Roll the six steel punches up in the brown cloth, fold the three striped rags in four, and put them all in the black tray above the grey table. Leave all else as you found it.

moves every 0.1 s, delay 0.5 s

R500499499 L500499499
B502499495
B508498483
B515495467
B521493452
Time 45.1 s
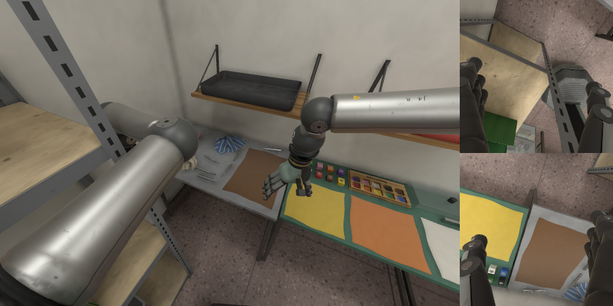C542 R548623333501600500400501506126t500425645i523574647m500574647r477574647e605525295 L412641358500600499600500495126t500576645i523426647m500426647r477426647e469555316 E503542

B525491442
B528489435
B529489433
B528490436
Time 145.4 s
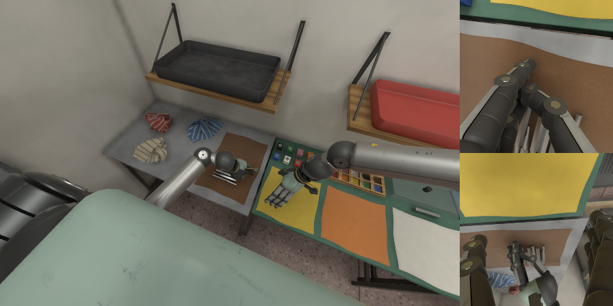C555 R548664320469594513461500408126t500425645i523574647m500574647r477574647e618554271 L518683345543587523477535409000t500476636i523491655m500467657r477491655e425632283 E523554

L500498500501500500500t500492494m500510499e490478528
Lt500493494m500510499e491477527
Lt500494495e494477526
Le496477525
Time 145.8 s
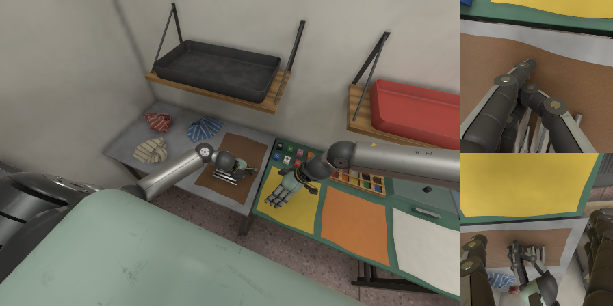C555 R548664320469594513461500408126t500425645i523574647m500574647r477574647e618554271 L518683345543587523476535409000t500476636i523491655m500467656r477491655e417624296 E523554

Lt500493494e498477524
L500499500t500493495m500511499e500477523
Lt500494495e502477522
Lt500494495e503477520
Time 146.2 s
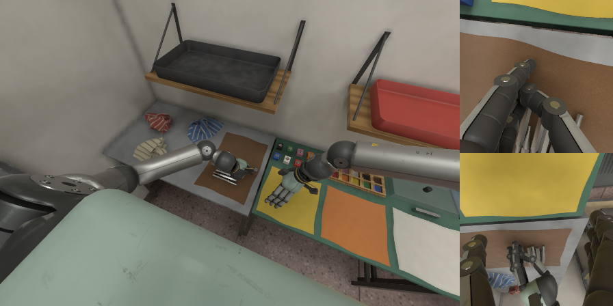C555 R548664320469594513461500408126t500425645i523574647m500574647r477574647e618554271 L518683345543587523476536410000t500475636i523491655m500467656r477491655e412614308 E523554

Le504477520
Le506477519
Le507477518
Le509477518
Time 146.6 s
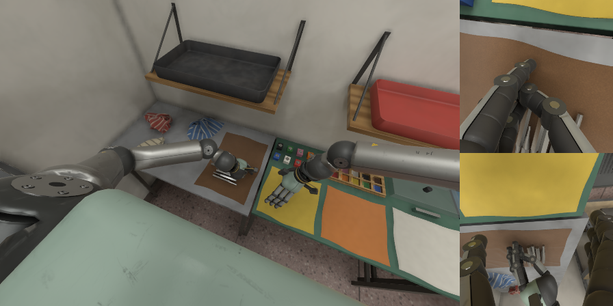C555 R548664320469594513461500408126t500425645i523574647m500574647r477574647e618554271 L518683345543587523476536410000t500474636i523491655m500467656r477491655e412603318 E523554

L501493499e507481514
L502484498e502486508
L496481495499500502500e499489505
L486482492499500506500t500494496e498489505
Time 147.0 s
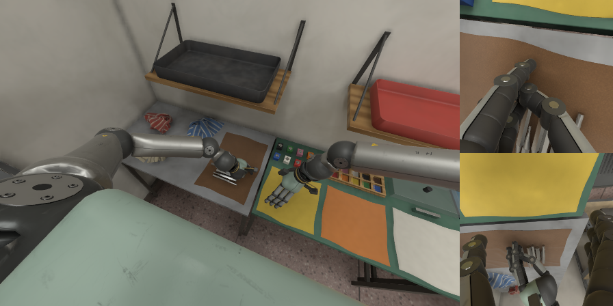C555 R548664320469594513461500408126t500425645i523574647m500574647r477574647e618554271 L518683345543587523476536410000t500474636i523491655m500466656r477491655e414593326 E523554

R500499499 L475487488498501510500e498488505
L467493485497502513500t500494495e499489504
L463496483497502515500e501491504
L462497482497501515500e504491505
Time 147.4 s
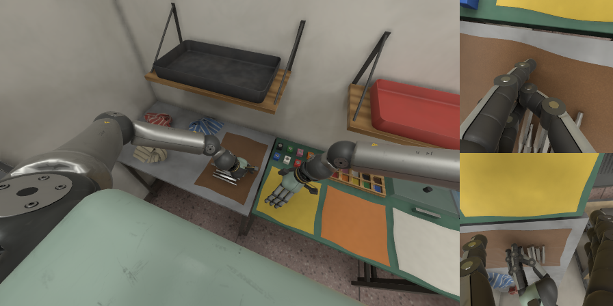C555 R548664320469594513461500408126t500425645i523574647m500574647r477574647e618554271 L518679345543587523476535410000t500474636i523491655m500466656r477491655e415586330 E523554

L461497482496501516500
L461497483496502516500t500495494m500512500
L472498487498501512500
L488499493
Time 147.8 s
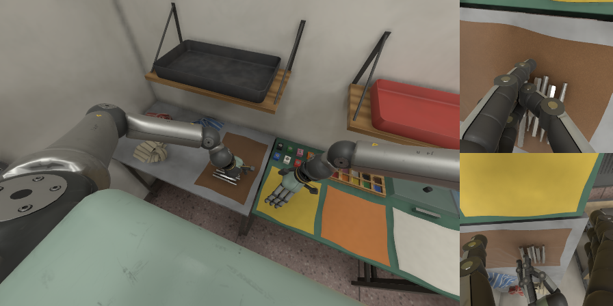C555 R548663320469594513461500408126t500425645i523574647m500574647r477574647e618554271 L506674339529594519469528409000t500474636i523491655m500466656r477491655e413581332 E523554

hold
L500500499
Lt500496496m500511499
Lt500503502i500495501m500509499r500495501
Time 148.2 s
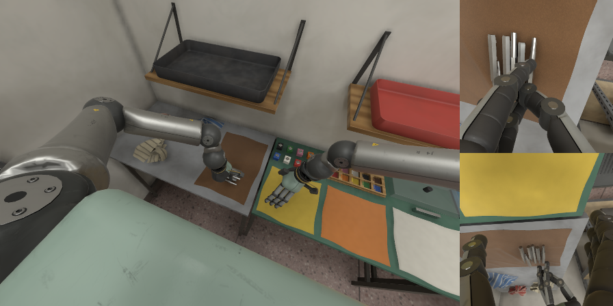C555 R548663320469594513461500408126t500425645i523574647m500574647r477574647e618553271 L489673332508599514463516409000t500474636i523491655m500466656r477491655e414578333 E523554

Lt500522513i500478502m500493500r500479502
Lt500554520i500460500m500469497r500457499
Lt500585511i500444492m500455490r500447493
Lt500585498i500457491m500465491r500453489
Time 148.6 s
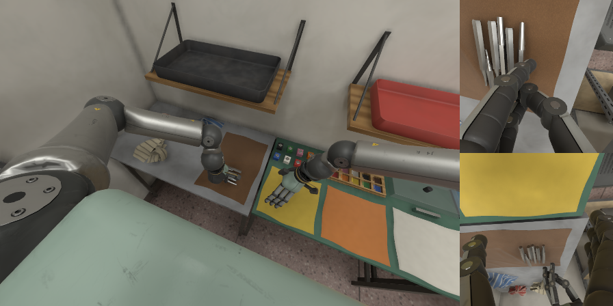C555 R548663320469594513461500408126t500425645i523574647m500574647r477574647e618553271 L487673331505599514462515409000t500475636i523491655m500466656r477491655e415578333 E523554

Lm500482494
Lt500533491i500485494m500491496
Lt500517494
Lt500507497m500496498
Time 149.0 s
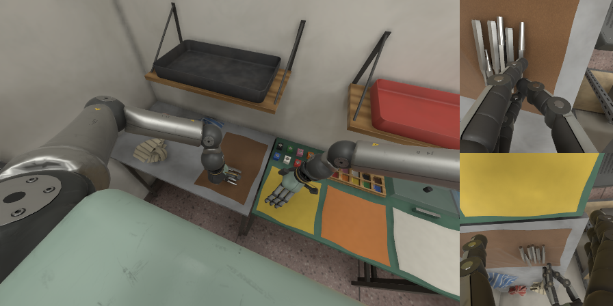C555 R548663320469594513461500408126t500425645i523574647m500574647r477574647e618554271 L487673331505599514462515409034t500503651i523465657m500451656r477465657e415578333 E523554

R500500499 L500500499m500500499r500499500
Re499499501 Le502497500
R500500499e498498502 Lt500499500e502495499
Re497497502 Lm500501500e502494498
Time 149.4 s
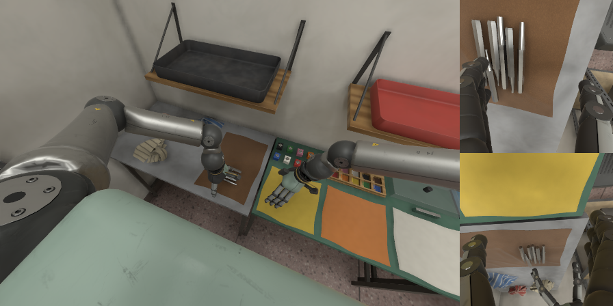C555 R548663320469594513461500408126t500425645i523574647m500574647r477574647e618554271 L487673331505599514462515409126t500573647i523430648m500425647r477428647e415578333 E523554

Re497496503 Le502493498
Re496495503 L500500499500500500500e502492498
R500500499e496494503 Le502491497
Re495494503 Lm500501500e502490497
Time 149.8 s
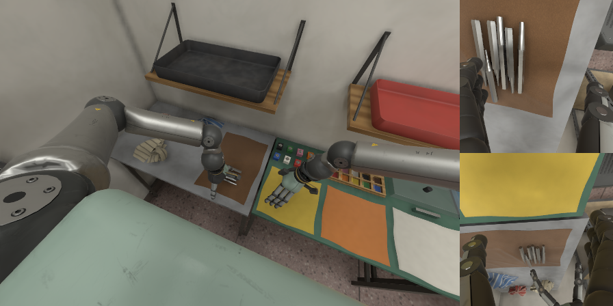C555 R548665320469594513461500408126t500425645i523574647m500574647r477574647e618554271 L487675331505599514462515409126t500577645i523426647m500424646r477426646e415578333 E523554

Re495494503 Le502490497
Re495494502 Le503490497
Re495494502 Le503490497
Re496495502 Le503491498
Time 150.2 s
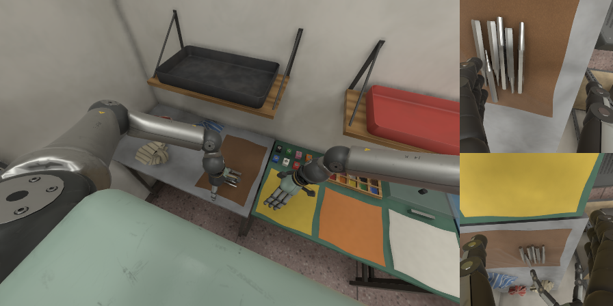C555 R548671320469594513462500408126t500425645i523574647m500574647r477574647e616558272 L487681331505599513462514409126t500576645i523426647m500425647r477426647e416581332 E523554

R500499499e496496501 L499499499e502492498
Re497497501 L499498499e502494498
R500498499 Le502496499
hold
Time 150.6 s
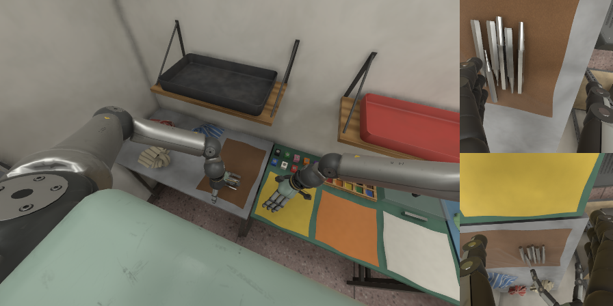C555 R548680320469594513461500408126t500425645i523574647m500574647r477574647e614564273 L487690331505599513462514409126t500576645i523426647m500426647r477426647e417586331 E523554

hold
L493500507499500500500t500499500i500501500m500501500r500501500
L486501516t500496500i500504500m500504500r500504500
L483502519t500492500i500508500m500507500r500508500
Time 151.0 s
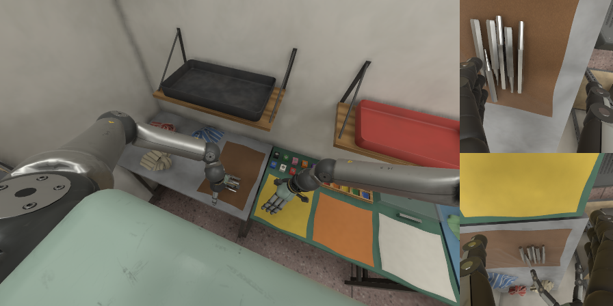C555 R548686320469594513461500408126t500425645i523574647m500574647r477574647e613568273 L487695331505599514462514409126t500576645i523426647m500426647r477426647e417588330 E523554

L483502518t500490500i500510500m500510500r500510500
L483502519499500501500t500490500i500510500m500511500r500511500
R500499499 L484502518t500491500i500510500m500511500r500510500
L484502518t500493500i500511500m500511500r500511500
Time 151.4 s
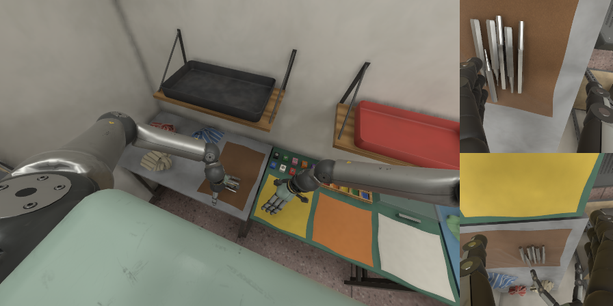C555 R548686320469594513462500408126t500425645i523574647m500574647r477574647e613568273 L485696333505599513462514408126t500575645i523427647m500427647r477427647e415587329 E523554

L484502518t500494499i500511500m500511500r500511500e495493500
L483502519499500500500t500494499i500511500m500511500r500511500
L483502518t500493499i500511500m500511500r500511500
L484502517t500492500i500511500m500511500r500511500
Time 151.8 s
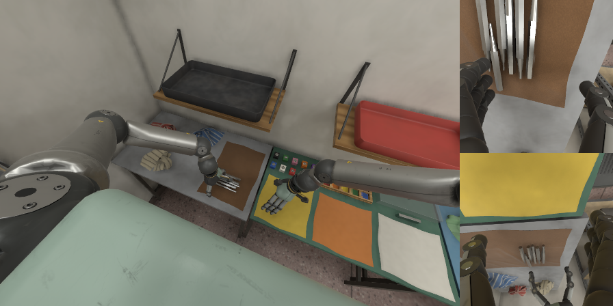C555 R548686320469594513462500408126t500425645i523574647m500574647r477574647e613568273 L478698342505599512462512408108t500564646i523439647m500439647r477439647e411585328 E523554

L484502518500500500500t500491500i500511500m500511500r500512500
L484502518499500501500t500490500i500512500m500512500r500512500
L485502516t500490500i500512500m500512500r500512500
L491501510t500490500i500511500m500511500r500511500
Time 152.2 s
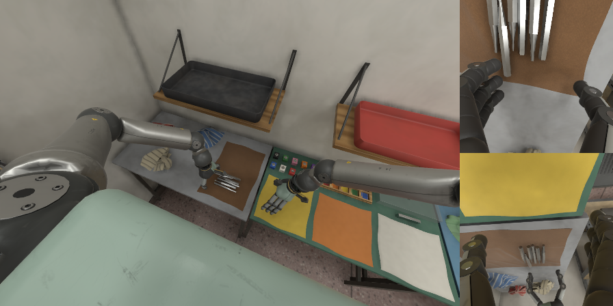C555 R548686320469594513462500408126t500425645i523574647m500574647r477574647e613569273 L470700351504599510462511408088t500557645i523452647m500452647r477452647e408583328 E523554

Lt500490500i500505500m500505500r500505500
Lt500490500i500504500m500504500r500504500
Lt500489500
Lt500495500
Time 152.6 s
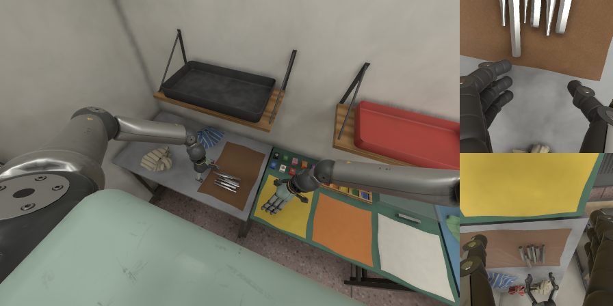C555 R548686320469594513462500408126t500425645i523574647m500574647r477574647e613569273 L464701359504599509462510408066t500548645i523465647m500465647r477465647e406582328 E523554

Lt500497499i500503499m500503499r500503499
Lt500498500i500501500m500501500r500501500
L501499499t500495500
Lt500497500i500501500m500501500
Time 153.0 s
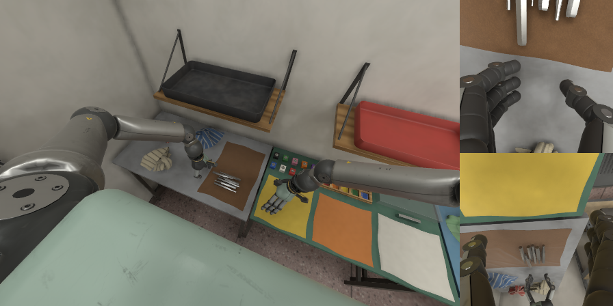C555 R548686320469594513462500408126t500425645i523574647m500574647r477574647e613569273 L462701361504599509462510408047t500537645i523472647m500472647r477473647e406582327 E523554

Lt500494498i500503499m500503499r500502499
Lt500498500i500499500m500499500r500499500
Lt500498500i500499500m500499500r500499500
L500502501498500501500
L500509505493500503500
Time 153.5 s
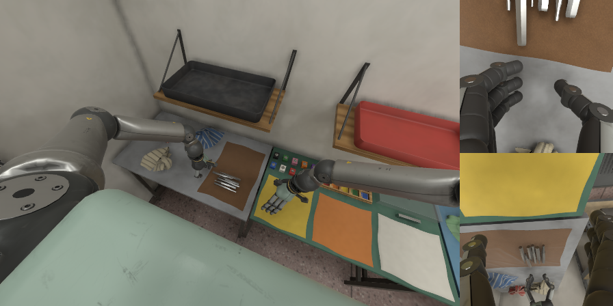C555 R548686320469594513462500408126t500425645i523574647m500574647r477574647e613569273 L462701361504599509462510408039t500531645i523474647m500474647r477474647e406582327 E523554

L501512506492500503500
L502510504495500502500
L500508501498500501500
L499507499
L499505498
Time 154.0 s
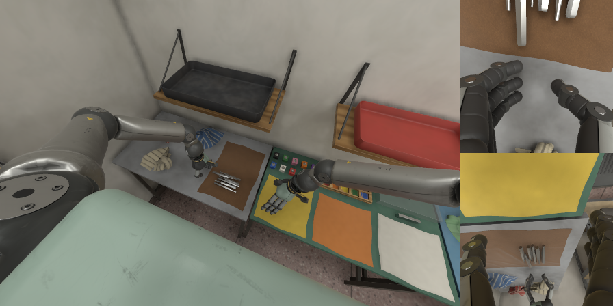C555 R548686320469594513462500408126t500425645i523574647m500574647r477574647e613569273 L462703361503600507462507408036t500528645i523474646m500474646r477474647e410584329 E523554

hold
hold
hold
hold
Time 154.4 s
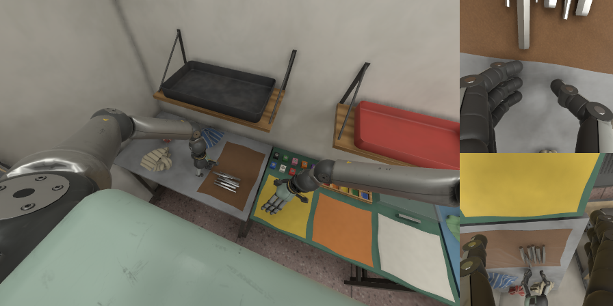C555 R548686319469594513462500408126t500425645i523574647m500574647r477574647e613569273 L462707363500600499462500408036t500528645i523474646m500474646r477474647e415587330 E523554

L503499497
L505499494
L505499493
L505498494
L506499495
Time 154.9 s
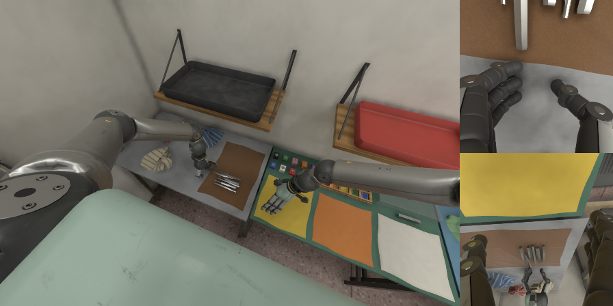C555 R548686320469594513461500408126t500425645i523574647m500574647r477574647e613569273 L462709363500600500462500408036t500528645i523474646m500474646r477474647e416587330 E523554

L506499496e508499504
L506499497e508499504
L506498497
L506499496
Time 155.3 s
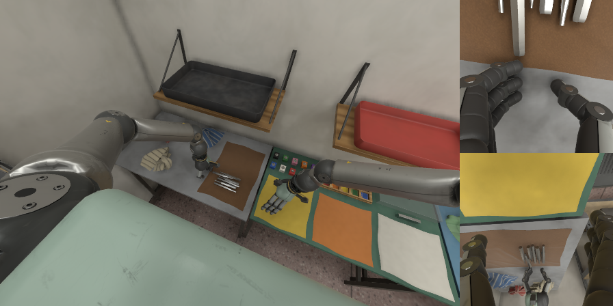C555 R548686320469594513462500408126t500425645i523574647m500574647r477574647e613569273 L464709361500600500462500408036t500528645i523474646m500474646r477474647e416588330 E523554

L506499497
L506499497
L506499497
Li500499500
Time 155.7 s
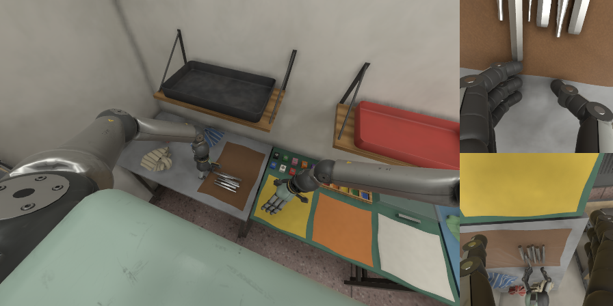C555 R548686320469594513462500408126t500425645i523574647m500574647r477574647e613569273 L466708360500600500462500408036t500528645i523474646m500474646r477474647e418587331 E523554

hold
hold
hold
hold
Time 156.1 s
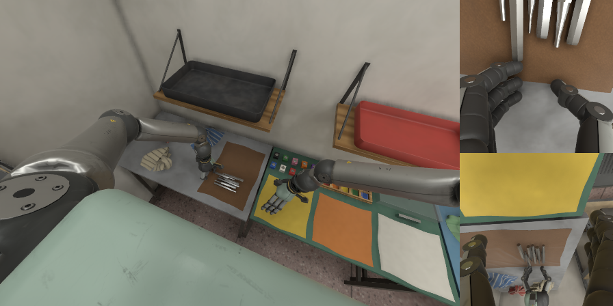C555 R548686320469594513462500408126t500425645i523574647m500574647r477574647e613569273 L469708359500600500462500408036t500528645i523474646m500474646r477474647e419588331 E523554

hold
hold
L502499498
L504499497
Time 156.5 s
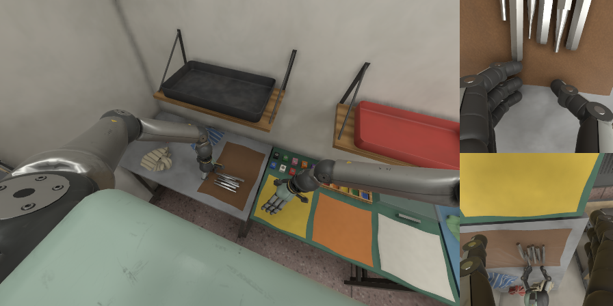C555 R548686320469594513462500408126t500425645i523574647m500574647r477574647e613569273 L469708359500600500462500408036t500528645i523474647m500474646r477474647e419588331 E523554

hold
Li500501500
hold
hold
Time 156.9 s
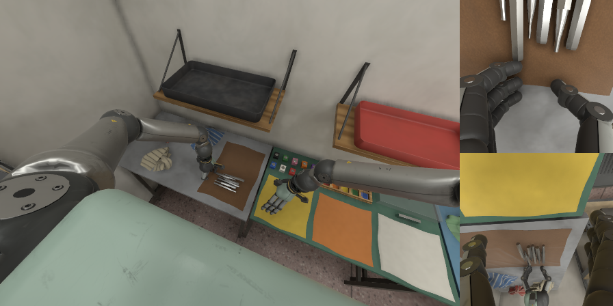C555 R548686320469594513462500408126t500425645i523574647m500574647r477574647e613569273 L469708359500600500462500408036t500528645i523474647m500474646r477474647e419588331 E523554

L500492499
L499486499
L500484499
L503485497
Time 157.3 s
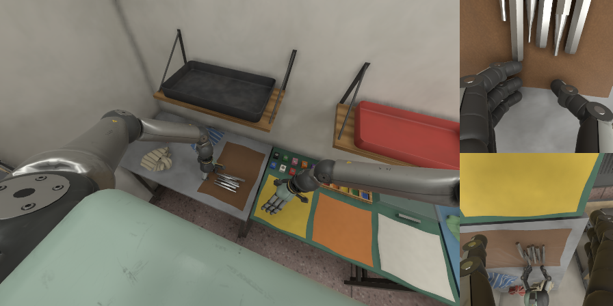C555 R548686320469594513462500408126t500425645i523574647m500574647r477574647e613569273 L470708358500600500462500408036t500528645i523474647m500474646r477474647e420588331 E523554

L513488493502500500500
L521493488503500499500
L526496485504500498500
L527497485504500498500
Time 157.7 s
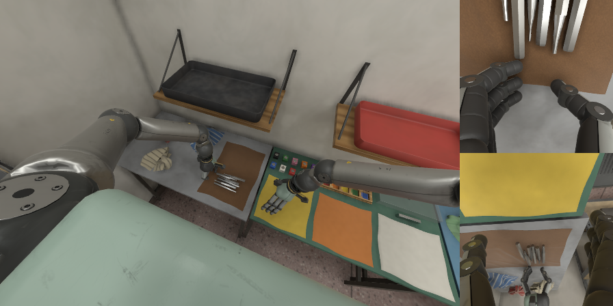C555 R548686320469594513462500408126t500425645i523574647m500574647r477574647e613569273 L470705358500600500462500408036t500528645i523474646m500474646r477474647e417586331 E523554

L527498484504500499500e515504503
L527498485504500499500
L527497485503500498500
L525497486503500498500
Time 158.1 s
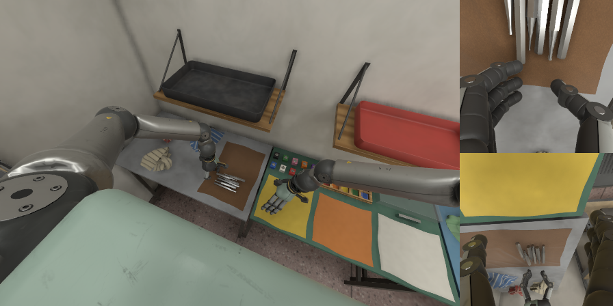C555 R548686320469594513462500408126t500425645i523574647m500574647r477574647e613569273 L476701355501600503462503408036t500528645i523474646m500474646r477474647e418586331 E523554

L515498491
hold
hold
hold
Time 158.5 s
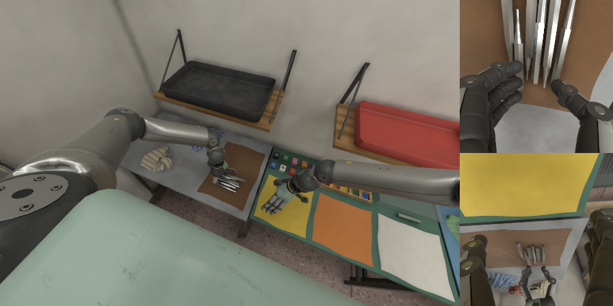C555 R548686320469594513462500408126t500425645i523574647m500574647r477574647e613569273 L488700349504600509462509408036t500528645i523474646m500474646r477474647e424588332 E523554

hold
hold
Le498509495
Le494519488
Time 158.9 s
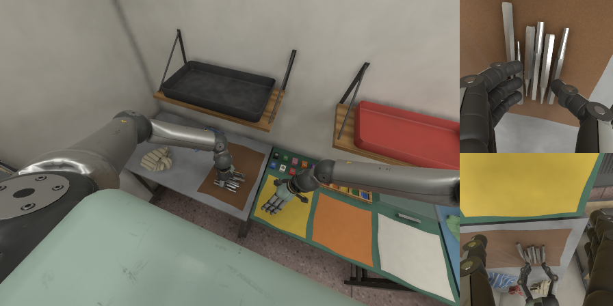C555 R548686320469594513462500408126t500425645i523574647m500574647r477574647e613569273 L494700346505599511462512408036t500528645i523474646m500474647r477474647e426589332 E523554

Le493524484
Le494524483
Le496524483
Le498524482
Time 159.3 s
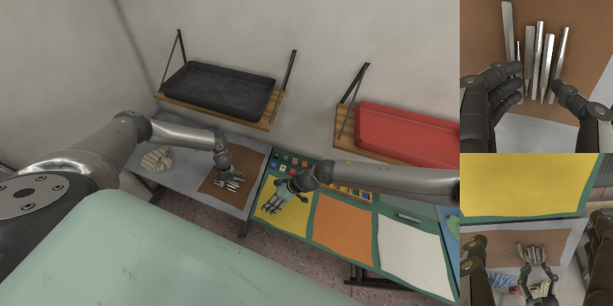C555 R548686320469594513462500408126t500425645i523574647m500574647r477574647e613569273 L494700346505599511462512408036t500528645i523474646m500474646r477474647e425591331 E523554

Le500524481
Le501523480
L500500498e503523479
Le505523479
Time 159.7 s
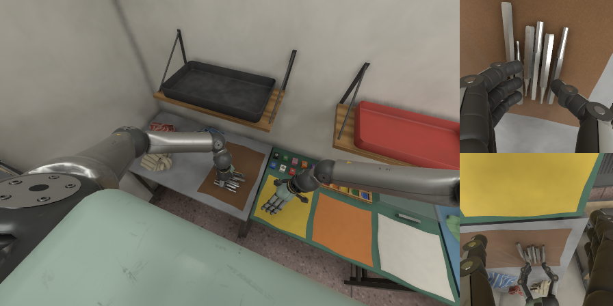C555 R548686320469594513462500408126t500425645i523574647m500574647r477574647e613569273 L494700346505599511462512408036t500528645i523474646m500474646r477474647e422601324 E523554

Le507522478
Le509521478
Le511521477
Le513521477
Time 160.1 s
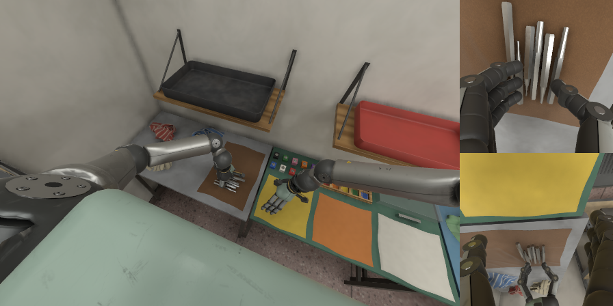C555 R548686320469594513461500408126t500425645i523574647m500574647r477574647e613569273 L494700346505599511462512408036t500528645i523474646m500474646r477474647e421611315 E523554

Le514519476
Le516517476
L500499498e518516475
Le519515476
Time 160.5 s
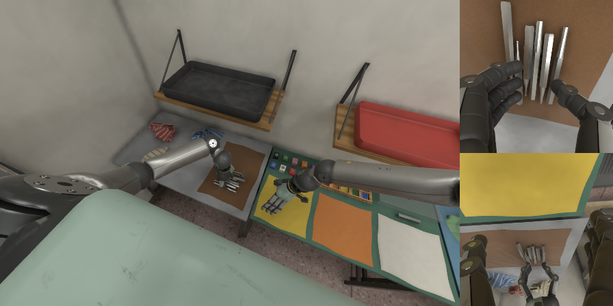C555 R548686320469594513462500408126t500425645i523574647m500574647r477574647e613569273 L494700346505599511462512408036t500528645i523474646m500474646r477474647e424621305 E523554

Le520514476
Le519512477
Le518509478
L500499498500501501500e515507481
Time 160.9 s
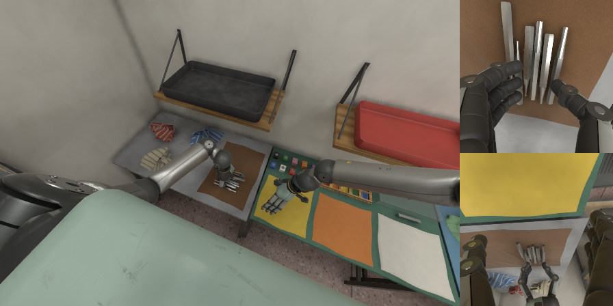C555 R548686320469594513462500408126t500425645i523574647m500574647r477574647e613569273 L494700346505599511462512408036t500528645i523474646m500474646r477474647e430629293 E523554

Le508503490
hold
hold
hold
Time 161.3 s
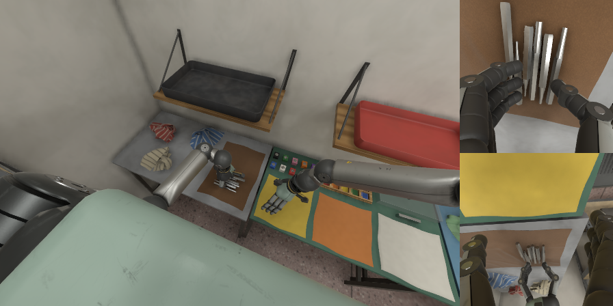C555 R548686320469594513462500408126t500425645i523574647m500574647r477574647e613568273 L494700346505599511462512408036t500528645i523474646m500474647r477474647e438635282 E523554

hold
L501500499e500501499
L502500499501500500500e500501496
L503500499502500500500e500502494
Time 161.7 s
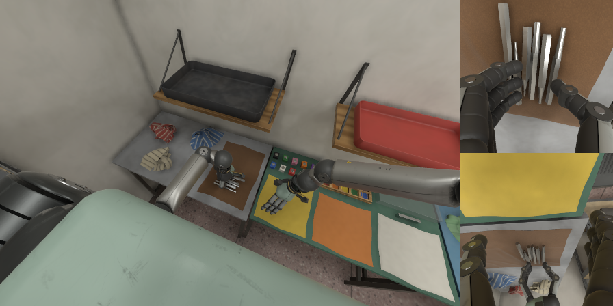C555 R548686320469594513462500408126t500425645i523574647m500574647r477574647e613569274 L494700346504599511462512408036t500528645i523474646m500474647r477474647e440636279 E523554

L504500499e500503491
L503500498502500501500e501503488
L502500496e500503486
L500500495501501501500e500503485
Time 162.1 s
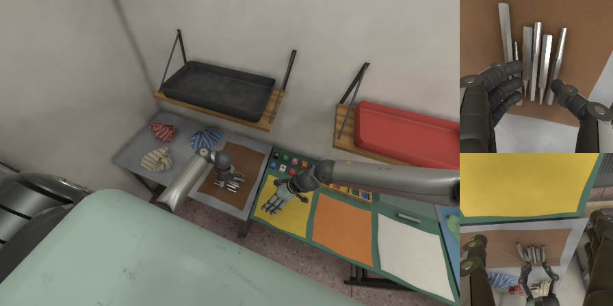C555 R548686320469594513462500408126t500425645i523574647m500574647r477574647e613569274 L494700346504599511462512409036t500528645i523474646m500474647r477474647e440636278 E523554

L498500494500501501500e500502483
L496500491499500502500e500502482
L494500489e499502482
L493500487498499501500e499502481
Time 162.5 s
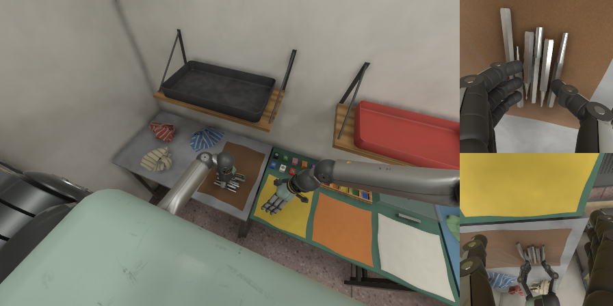C555 R548686320469594513462500408126t500425645i523574647m500574647r477574647e613569274 L495700346503599513461514409036t500528645i523474646m500474646r477474647e441637272 E523554

L492500485497499501500e501501482
L492500484497500501500e500501484
L491500484497500500500
L492499484497500500500
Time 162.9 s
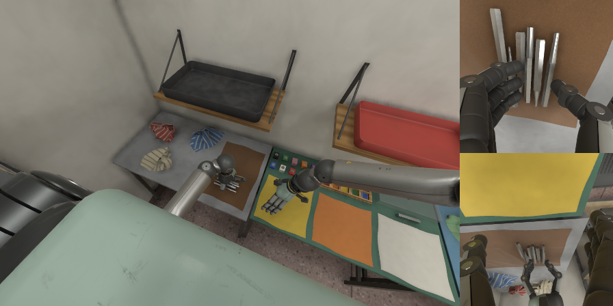C555 R548686320469594513462500408126t500425645i523574647m500574647r477574647e613569274 L494701343501599512461512409036t500528645i523474646m500474647r477474647e441639264 E523554

L493499487497500500500
L494500489497499500500
L497500492
L498499495
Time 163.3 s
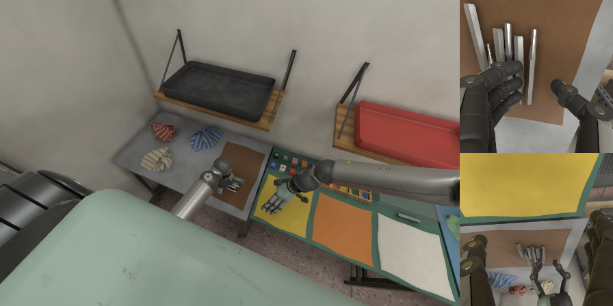C555 R548686320469594513462500408126t500425645i523574647m500574647r477574647e613569274 L490701336501600507461507408036t500528645i523474646m500474647r477474647e441639255 E523554

hold
hold
hold
hold
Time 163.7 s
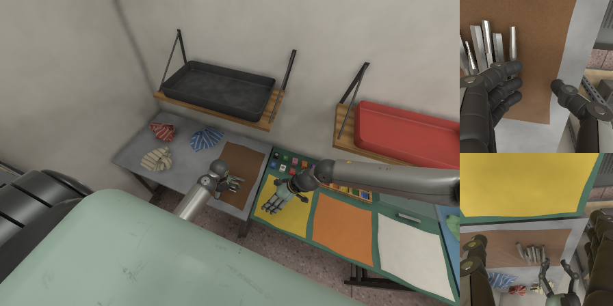C555 R548686320469594513461500408126t500425645i523574647m500574647r477574647e613569274 L488701331501600503462504408036t500528645i523474646m500474646r477474647e442639251 E523554

L500509500
L500518500
L500515499500500499500
L500509499
L499508499
L499507499
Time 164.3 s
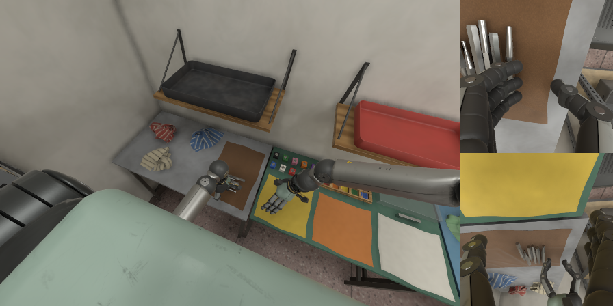C555 R548686320469594513462500408126t500425645i523574647m500574647r477574647e613569274 L488701331501600503462504408036t500528645i523474646m500474647r477474647e441639251 E523554

hold
hold
hold
L500503501t500498500i500503500m500503500r500503500
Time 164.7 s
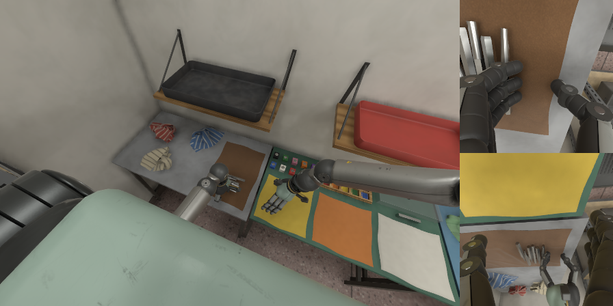C555 R548686320469594513462500408126t500425645i523574647m500574647r477574647e613569274 L488708331501600503462503408036t500528645i523474646m500474647r477474647e442639251 E523554

L500503502t500496500i500505500m500505500r500505500
L501503502
L501503502i500505500m500505500r500505500
L500503503t500497501i500505500m500505500r500505500
